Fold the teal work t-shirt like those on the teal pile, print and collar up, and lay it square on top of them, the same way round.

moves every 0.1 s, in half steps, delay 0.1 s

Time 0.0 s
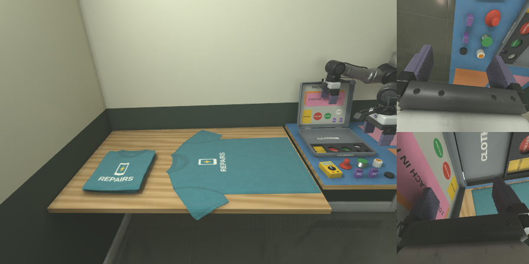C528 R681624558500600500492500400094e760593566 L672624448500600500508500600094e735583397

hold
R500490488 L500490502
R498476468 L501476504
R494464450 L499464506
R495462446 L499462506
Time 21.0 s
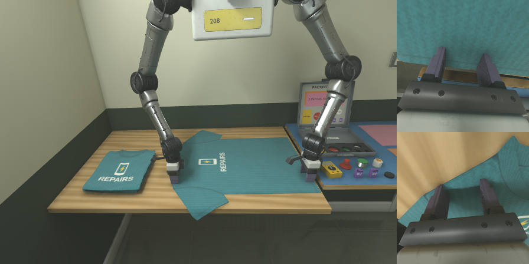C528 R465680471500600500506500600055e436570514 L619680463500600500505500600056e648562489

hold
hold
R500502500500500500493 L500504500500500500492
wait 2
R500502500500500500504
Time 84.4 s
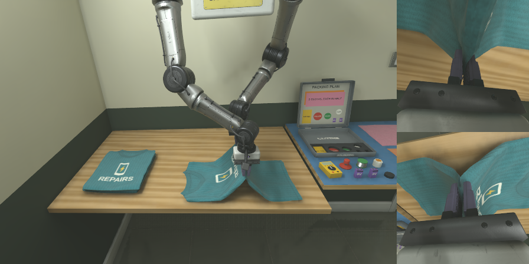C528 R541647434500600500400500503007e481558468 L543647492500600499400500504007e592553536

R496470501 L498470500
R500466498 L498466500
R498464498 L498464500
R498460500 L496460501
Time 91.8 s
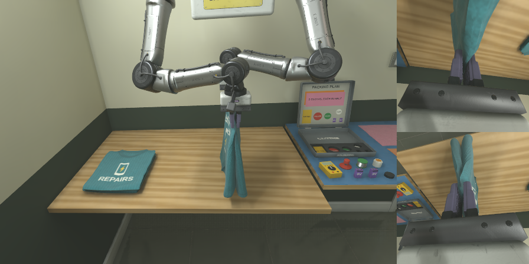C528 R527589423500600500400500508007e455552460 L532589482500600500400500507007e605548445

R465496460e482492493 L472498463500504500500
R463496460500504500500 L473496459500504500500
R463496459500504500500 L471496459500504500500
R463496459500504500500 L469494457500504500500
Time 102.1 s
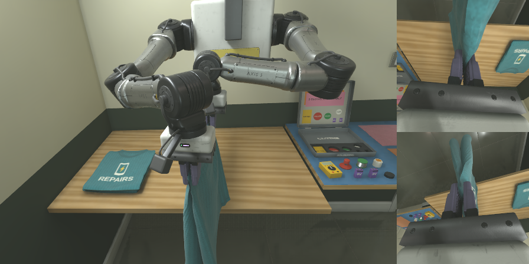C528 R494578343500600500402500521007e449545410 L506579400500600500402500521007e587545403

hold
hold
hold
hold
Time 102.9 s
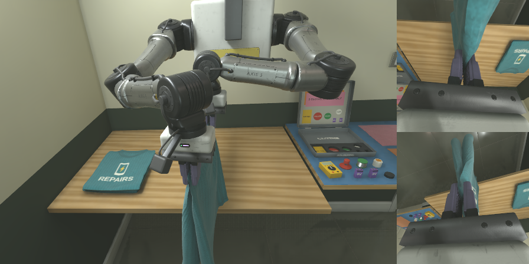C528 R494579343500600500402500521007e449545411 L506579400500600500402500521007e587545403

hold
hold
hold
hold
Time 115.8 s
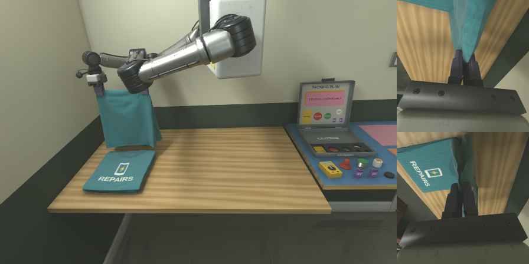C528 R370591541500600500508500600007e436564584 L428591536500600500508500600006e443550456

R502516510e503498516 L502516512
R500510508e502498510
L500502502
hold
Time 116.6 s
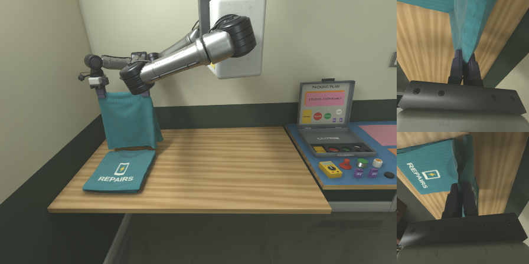C528 R370595543500600500508500600007e437564587 L429595538500600500508500600006e444551458

hold
hold
hold
hold
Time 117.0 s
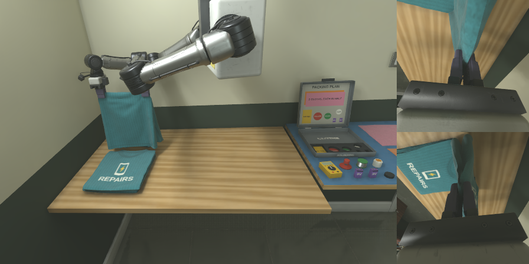C528 R370595543500600500508500600007e437564587 L429595538500600500508500600006e444551458

hold
hold
hold
hold
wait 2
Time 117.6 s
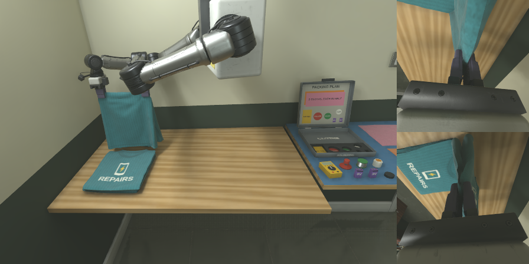C528 R370595543500600500508500600007e437564587 L429595538500600500508500600006e444551458

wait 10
R499504496 L499504496502500500500
R500510492502502500500 L498510492
R500516488 L500516488
R499518486502500500500 L500518488502502500500
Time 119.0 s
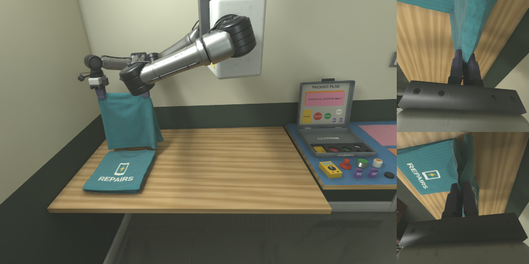C528 R370596542500600500508500600007e437564587 L428596537500600500508500600006e444552457

R499518486502500500500 L499518486
R498520482504500501500 L498520480502500500500
R498520478 L499520476504500499500
R498520472502502500500 L499520474
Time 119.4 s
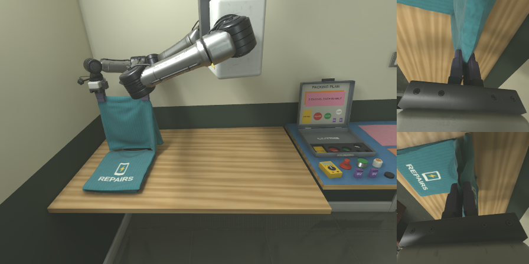C528 R370600539500600502508498600007e437565584 L428599534500600502508498600006e444555454

R498520470504502499500 L496520470
R496520468 L498520468502500502500
R497520466504500499500 L497520464504500501500
R497518464504500499500 L499520464506500499500
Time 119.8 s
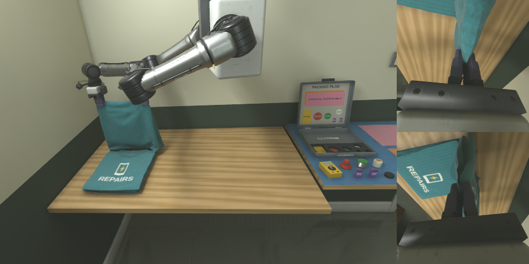C528 R369604533500600504508496600007e436566578 L428604528500600504508496600006e445557447

R496518462504500501500 L497518464e506506458
R496518462504500501500 L496518462504502499500e505504456
R498518460506502499500 L496516460506502499500
R498516460506502499500 L498518460506500499500
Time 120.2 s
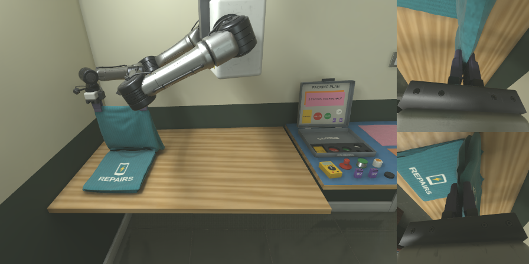C528 R368608526500600507508493599007e434566570 L427608521500600507508493599006e446559438

R496516460 L496516462506500501500
R497518464504500501500 L497518464
R497518466506500501500 L497518466504500499500
R497518466 L497520466504500499500
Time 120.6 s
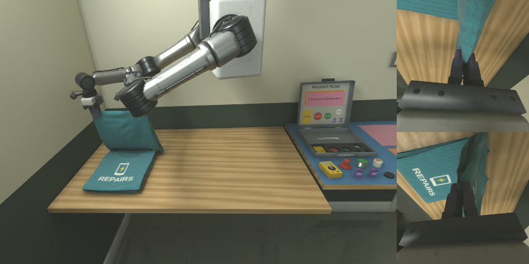C528 R368611518501599510508490599007e433565561 L427611513501599511508489599006e449562429

R498518468504502499500 L498520468506500499500
R498518472504502499500 L498520470
R499518474504500501500 L499518474504502499500
R497516476504500501500 L497516476
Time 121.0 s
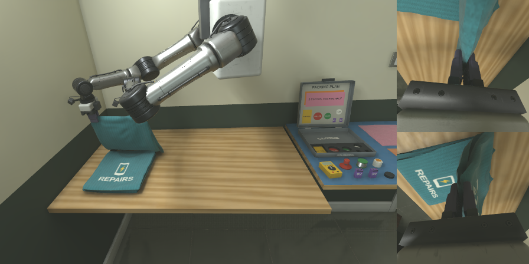C528 R367615511501599513508487599007e433563552 L426615506501599514508486599006e452564423

R498516478504500499500 L498514480504500501500
R498514480504500499500 L498514480
R499512484 L499512484
R500508488 L499510486502500500500
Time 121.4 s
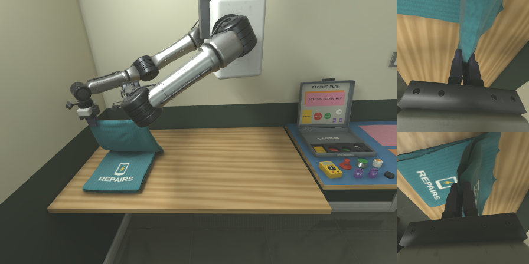C528 R367619506502599516508484598007e434561544 L426619502501599516508484598006e454566418

R499504494
hold
L500500502
hold
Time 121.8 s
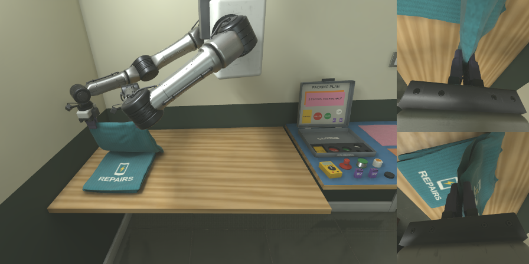C528 R367620504501599516508484598007e434560541 L426620500501599517508483598006e455566417

R500500500502500500500
hold
hold
hold
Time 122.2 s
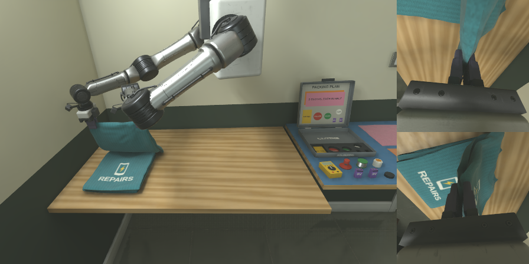C528 R367620504501599517507483598007e434560540 L426620500501599517508483598006e455566417

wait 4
R502500500 L502500500 B501500500
R508500498 L508500498 B504499500
R514500499 L514500497 B507498500
R518500500 L520498500 B510498500
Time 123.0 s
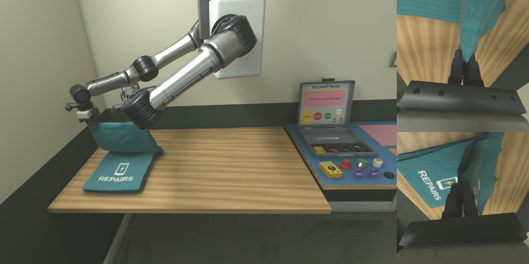C528 R367620504501599517507483598007e434560541 L426620500501599517508483598006e455566416

R522498500 L524498499 B512498500
R528500496 L528500496e504498489 B514497500
R528500498 L528500498 B515497500
R529500500 L526500499 B515497499
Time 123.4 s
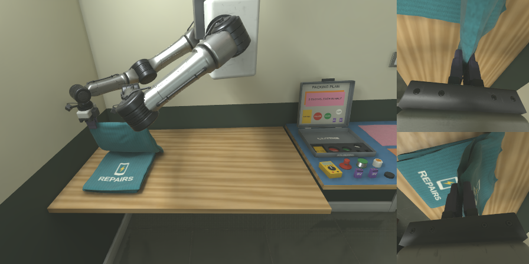C528 R367620505501599517508483598007e430565547 L426620500501599517508483598006e451567415

R528500496 L528500496 B513497499
R524502499 L526500499 B512498500
R520500500 L520500500 B510499500
R513498495 L511500496 B507498500
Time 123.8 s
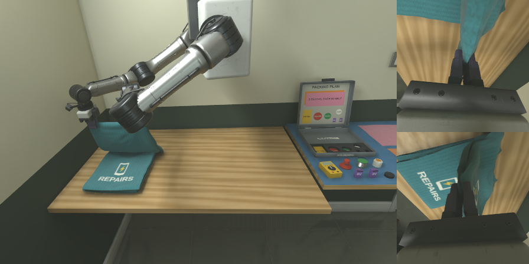C528 R367620505501599517508483598007e426570553 L426620500501599517508483598006e446568414

hold
L505500503
R500502502500502500500 L502500502 B499501502
R499500504 L500500502500502500500 B500501504
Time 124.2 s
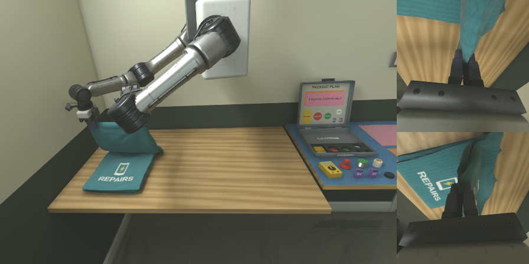C528 R367620505501599517508483598007e425571554 L426620500501599517508483598006e445568413

R498500513 L500500508 B500500505
R499498516500504500500 L498500511500504500500 B500499507
R500498522 L499498515502504500500 B500500509
R500500522502506500500 L499500515500506500500 B500500511
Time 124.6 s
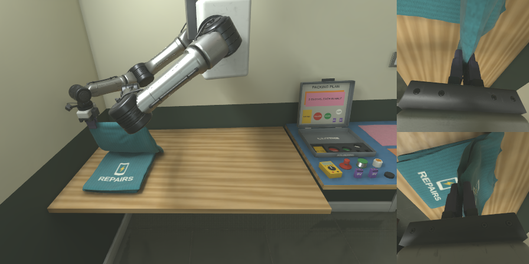C528 R367620505501599517508483598007e424571555 L426620500501599517508483598006e446568414

R499500525502506500500 L499500515500506500500 B500500512
R500500533500506500500 L498500521500506500500 B500500514
R501500536500506500500 L498498521500506500500 B500500515
R501500536500508500500 L498498523500508500500 B500500517
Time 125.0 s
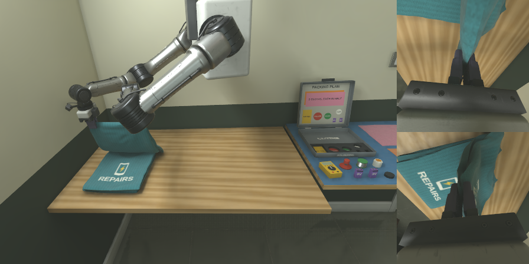C528 R367620505501599517508483598007e423572556 L426620500502599516508483598006e448568414

R500500541500508500500 L499500527502508500500 B500500518
R499500543500508500500 L497500525500508502500 B500500519
R499500545502510500500 L500500529500508502500 B500500521
R501500547502510500500 L498500529500510500500 B500500522
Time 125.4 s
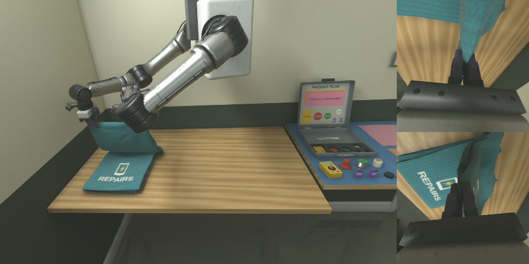C528 R367620505501599517508483598007e421574559 L426620500501599517509483598006e450569415

R502500549500510500500 L498500531500510500500 B500500523
R501500553500510500500 L499498533500510500500 B500500523
R499500553500510500500 L499500533500510500500 B500500524
R499500555502510500500 L499500533500510500500 B500500525
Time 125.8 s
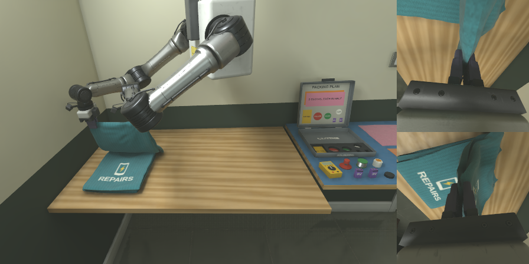C528 R367620506501599517508483598007e419576561 L426620501501599517509483598006e454569417

R501498555500512500500 L499500535500510500500e486494529 B500500526
R501500557500512500500 L499500535502510500500 B500500526
R501500557500512500500 L499500535502512500500 B500500526
R501500555502510500500 L499500535500512500500 B500500525
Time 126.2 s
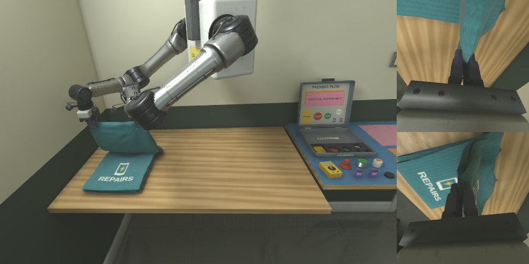C528 R367620506501599517509483598007e416577563 L425620500501599517508483598006e457568418

R501500557502510500500 L499498535500510500500 B500500525
R499500557500510500500 L497498535500510500500 B500500525
R499500555500512500500 L499500535500510500500 B500500526
R501500553500510500500 L499500533500510502500 B500500525
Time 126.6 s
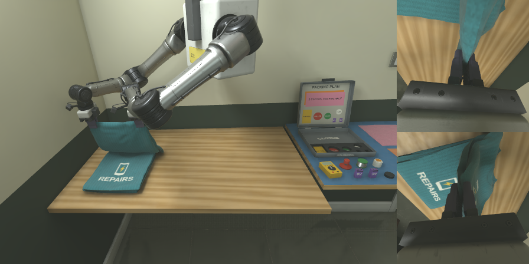C528 R367620506501599517508483598007e413577565 L425620501502599517509483598006e461568420

R500498551500510500500 L500500531500510502500 B500500524
R501500553502510500500 L498500531500510500500 B500500523
R500500549502510500500 L499500533500510500500 B500500523
R501500547500510500500 L498500529500510500500 B500500522
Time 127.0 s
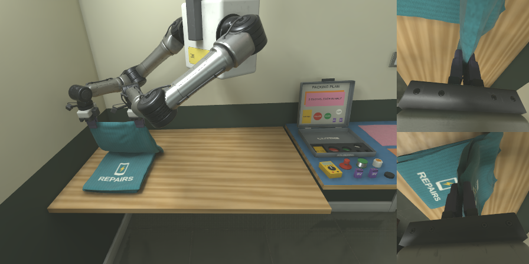C528 R367620506501599517509483598007e410577567 L425620501501599517509483598006e465568422

R501500543500510500500 L499500527500508500500 B500500520
R501500543500508500500 L499500527500508500500 B500500519
R500500541500508500500 L499498527502508500500 B500500518
R499500537502506500500 L498498521502506500500 B500500517
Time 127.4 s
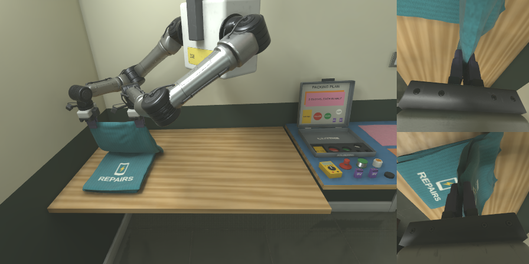C528 R367620506501599517509483598007e408577568 L425620501501599517509483598006e468568424

R500500531502506498500 L500498518500506500500 B500500515
R500498529500506500500 L500500518500506500500 B500500513
R499498527500506500500 L499500516500506500500 B500500512
R500500522 L499500515 B500500510
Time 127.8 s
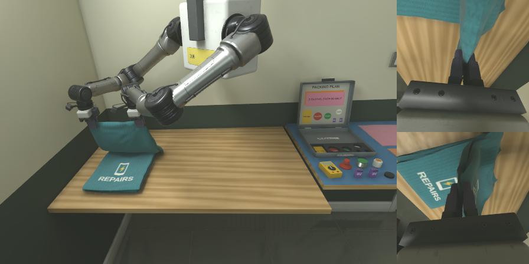C528 R367620506501599517509483598007e407576569 L426620501502599517509483598006e470568425

R501500516500504500500 L498500511500504500500 B500500508
R501500514500504500500 L500500508 B500500506
R500500512 L499500506 B500500505
R499500506 L500500502500502500500
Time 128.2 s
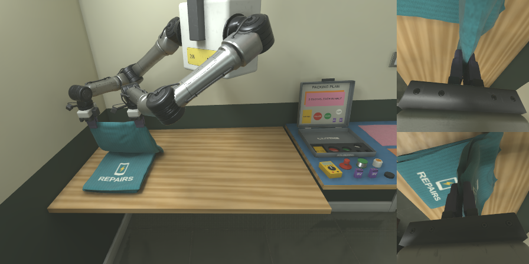C528 R367620506502599517509483598007e406576570 L426620501502599517508483598006e472568426

B500500501
L500498500
hold
hold
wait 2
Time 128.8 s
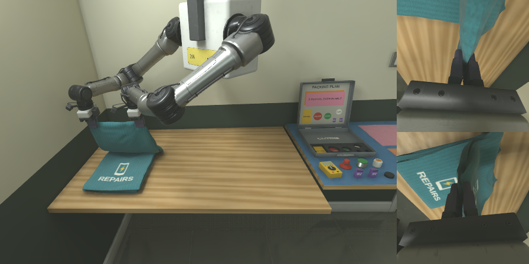C528 R367620506502599517508483598007e405576570 L426620501502599517509483598006e472568426

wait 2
R500498500e498508500 Le498506498
Re496512503 L500498500e495510497
Re495516503 Le495512495
Re494516501 Le495512495
Re494520501 Le495516495
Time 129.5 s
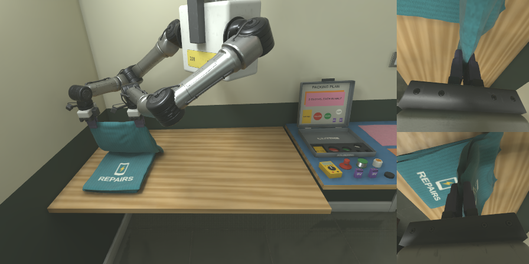C528 R367620506502599517508483598007e405578570 L426620501502599517509483598006e471569426

Re494522501 Le495518495
Re492524502 Le493520495
Re492526500 Le493520495
Re492528500 Le491522496
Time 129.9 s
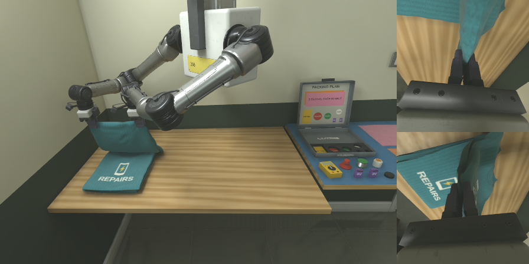C528 R367620506501599517508483598007e404582571 L426620501502599517509483598006e470573425

Re490528500 Le491522496
Re489530498 Le491524496
Re491530498 Le491524496
Re491530498 Le491522498
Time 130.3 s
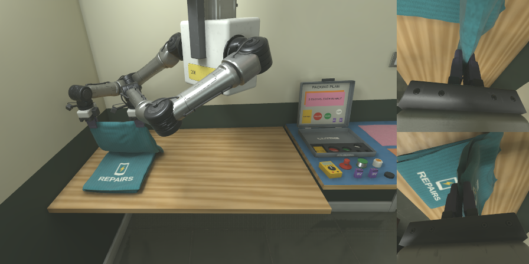C528 R367620506501599517508483598007e402588571 L426620501502599517509483598006e468578424

Re486520501 Le491522498
Re481508506 Le491522498
Re479502508 Le491524498
Re481502508 Le492524500
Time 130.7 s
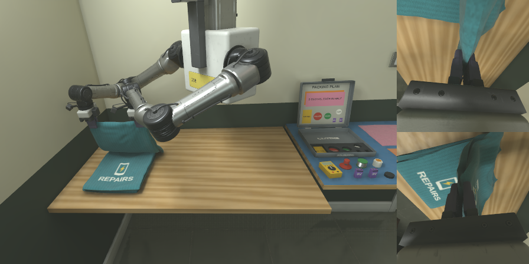C528 R367620506501599517508483598007e399592571 L426620501502599517509483598006e467582423

Re483502506 Le492522500
Re483502506 Le492520500
Re485504505 Le492522500
Re486506503 L500500500e492522500
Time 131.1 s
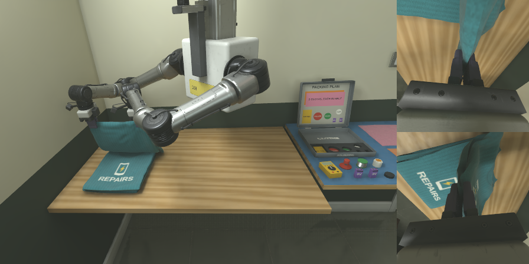C528 R367620506501599517508483598007e395593572 L426620501502599517509483598006e465587423

Re488508502 Le492522500
Re490508502 Le494518501
R500500500e492506502 Le494514501
Re494502501 Le496512501
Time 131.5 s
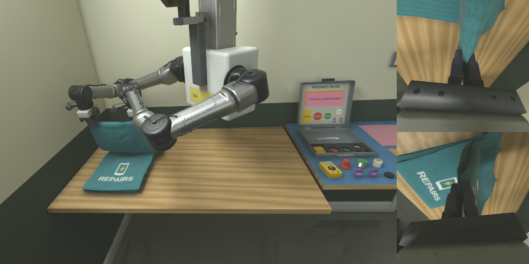C528 R367620506501599517508483598007e393594573 L426620501502599517509483598006e463591423

R500502500e494502501 L500502500e496512501
Le498510500
hold
hold
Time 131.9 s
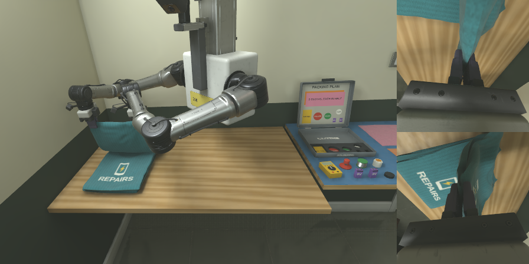C528 R367620506501599517508483598007e391595573 L426620501502599517509483598006e463594423

hold
hold
hold
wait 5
R498506488502500500500e494492493 L498506490
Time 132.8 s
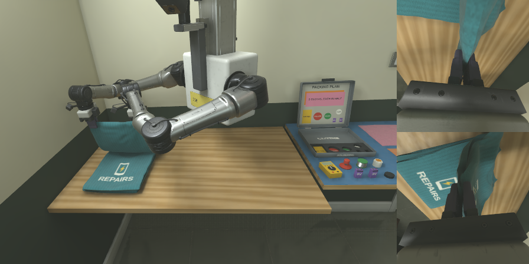C528 R367620506502599517508483598007e391595573 L426620501502599517509483598006e463594423

R498510478e491486484 L498512482502498500500
R497512474504500499500e489486478 L498514478
R500512478e492488481 L498512478504500499500
R498516480504500499500e494494481 L500514480
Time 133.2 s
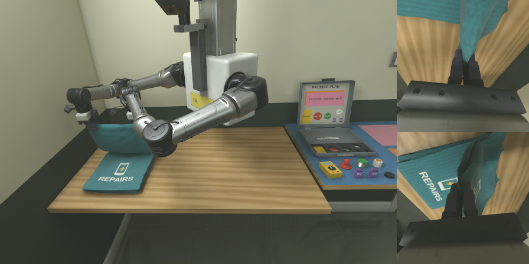C528 R366622502502598518508481598007e390593571 L425622497502598518508482598006e464595421

R498516480e494494479 L500516478504500501500
R499518476504500501500e493492475 L499520476504500501500
R499520474504500501500e493490475 L497520474506500499500
R498522472506500501500e492488471 L497522474506500499500
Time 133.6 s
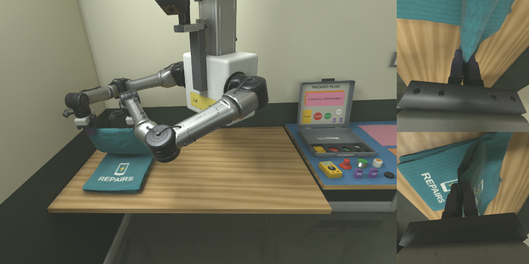C528 R366626497502598521508479597007e389591566 L425626493502598521508479597006e467598416

R496524472506502499500e492486469 L496524472506500499500
R498524470506500499500e491482465 L498526470506500501500
R498526470506500499500e493484465 L498526468506500501500
R498528468508500500500e494486458 L498528468506500501500
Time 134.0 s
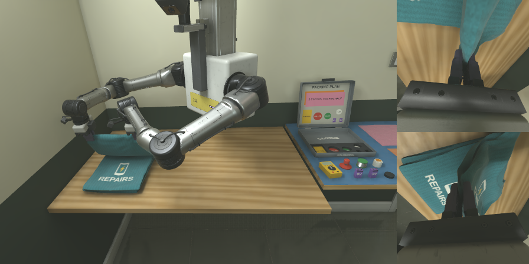C528 R366631492502597525507475597007e387588560 L424631487502597525508475597006e470602412

R498530468508502500500e495490456 L498530468508500498500
R498532468508500500500e497496454 L498532468508500498500
R498532468508500498500 L498532468508500500500
R498532468508500500500 L500534467508500500500
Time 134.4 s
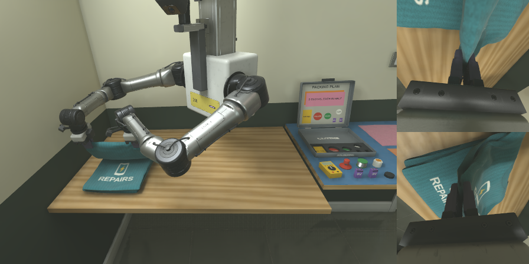C528 R365637485503595530507470595007e386586551 L424637480503595530507470595006e475606407

R498534468510500500500 L497534466510500500500
R498536468510500500500 L497536466510500498500
R497534466508500500500 L498534468508500500500
R498534468508500500500 L498534468508500500500
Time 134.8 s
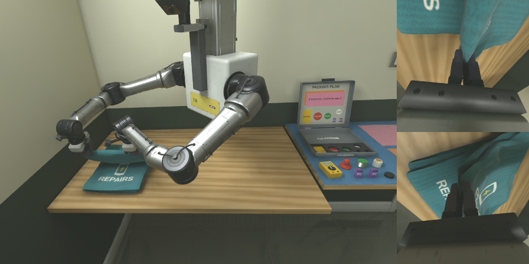C528 R365644478503593536507464593007e387589540 L423644473503593536507464593006e481611402

R498534468510500500500 L498534468510500500500
R498534470510500500500 L498534468510500498500
R498532470508500500500 L498532470508500498500
R498532472508500498500 L496532472508500500500
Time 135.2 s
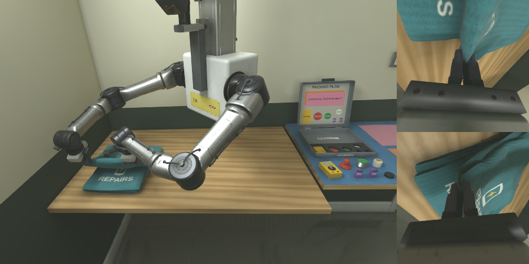C528 R364651472503591542507458590007e389593529 L423651467504591542507458591006e486616399

R498532472508500498500 L499532474508500500500
R499532474508500500500 L499532474508500500500
R499530474508500500500 L499528474508500500500
R497526476506500501500 L498528478508500498500
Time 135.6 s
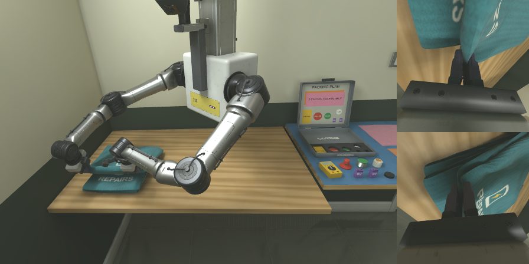C528 R364658466504588547507453588007e393596519 L422658461504588547507453588006e490619398

R498524478506500501500 L498526478506500499500
R498524480 L498524480504500499500
R498524480504500499500 L500522482504500501500
R498520482504500499500 L499520484
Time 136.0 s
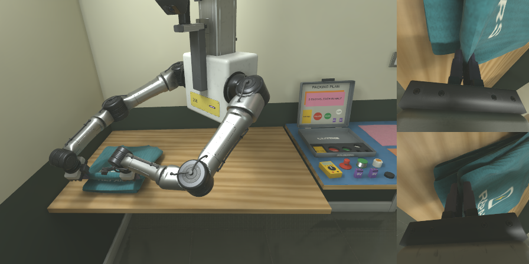C528 R363663462504587550507450586007e397599509 L422663457504586550507450586006e493622397

R499518484504500501500 L499518484502500500500
R499516486 L497516486502500500500
R500512490 L500514488502500500500
R499506494502500500500
